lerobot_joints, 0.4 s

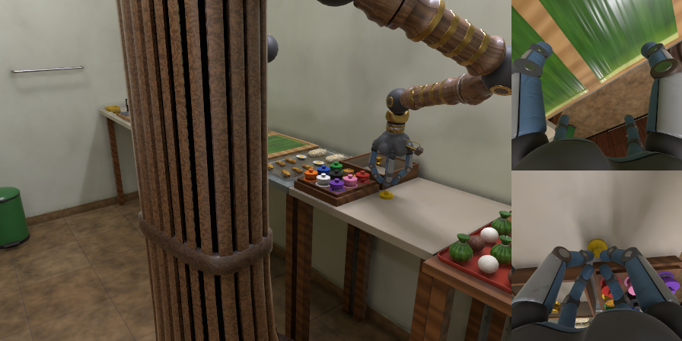R joints 47 65 -114 102 59 -70 -53, 597 -145 68, 4 7 -100, -47 88 4, 23, tips 0 -21 179, 21 0 179, 0 21 179, -22 0 179. L joints 9 67 87 67 -67 -84 13, 616 736 164, 0 0 -100, 0 -100 0, 195, tips 0 110 179, 110 0 179, 0 -110 179, -110 0 179. Torso joints 526. Base. Camera -667 -752 581, 67 67 -34, 70 -71 -2
{"right_j1.pos": 46.6, "right_j2.pos": 65.3, "right_j3.pos": -113.6, "right_j4.pos": 102.4, "right_j5.pos": 58.9, "right_j6.pos": -69.9, "right_j7.pos": -52.7, "right_grip.pos": 12, "right_thumb_x.pos": 0.0, "right_thumb_y.pos": -21.2, "right_thumb_z.pos": 178.7, "right_index_x.pos": 21.4, "right_index_y.pos": 0.0, "right_index_z.pos": 178.6, "right_middle_x.pos": 0.0, "right_middle_y.pos": 21.3, "right_middle_z.pos": 178.5, "right_ring_x.pos": -21.6, "right_ring_y.pos": 0.0, "right_ring_z.pos": 178.9, "left_j1.pos": 9.0, "left_j2.pos": 66.6, "left_j3.pos": 86.6, "left_j4.pos": 67.3, "left_j5.pos": -66.9, "left_j6.pos": -84.0, "left_j7.pos": 13.2, "left_grip.pos": 100, "left_thumb_x.pos": 0.0, "left_thumb_y.pos": 109.8, "left_thumb_z.pos": 178.8, "left_index_x.pos": 109.9, "left_index_y.pos": 0.0, "left_index_z.pos": 178.8, "left_middle_x.pos": 0.0, "left_middle_y.pos": -109.8, "left_middle_z.pos": 178.8, "left_ring_x.pos": -109.8, "left_ring_y.pos": 0.0, "left_ring_z.pos": 178.8, "t1.pos": 526.5, "forward.pos": 0.0, "left.pos": 0.0, "turn_left.pos": 0.0}

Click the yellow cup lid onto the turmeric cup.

{"right_j1.pos": 46.3, "right_j2.pos": 63.7, "right_j3.pos": -114.7, "right_j4.pos": 100.0, "right_j5.pos": 57.4, "right_j6.pos": -68.4, "right_j7.pos": -53.4, "right_grip.pos": 12, "right_thumb_x.pos": 0.0, "right_thumb_y.pos": -20.8, "right_thumb_z.pos": 178.7, "right_index_x.pos": 21.1, "right_index_y.pos": 0.0, "right_index_z.pos": 178.7, "right_middle_x.pos": 0.0, "right_middle_y.pos": 21.4, "right_middle_z.pos": 178.5, "right_ring_x.pos": -21.7, "right_ring_y.pos": 0.0, "right_ring_z.pos": 178.9, "left_j1.pos": 9.0, "left_j2.pos": 66.6, "left_j3.pos": 86.6, "left_j4.pos": 67.2, "left_j5.pos": -66.9, "left_j6.pos": -84.0, "left_j7.pos": 13.2, "left_grip.pos": 100, "left_thumb_x.pos": 0.0, "left_thumb_y.pos": 109.8, "left_thumb_z.pos": 178.8, "left_index_x.pos": 109.9, "left_index_y.pos": 0.0, "left_index_z.pos": 178.8, "left_middle_x.pos": 0.0, "left_middle_y.pos": -109.9, "left_middle_z.pos": 178.8, "left_ring_x.pos": -109.9, "left_ring_y.pos": 0.0, "left_ring_z.pos": 178.8, "t1.pos": 526.5, "forward.pos": -0.1, "left.pos": 0.0, "turn_left.pos": 0.0}
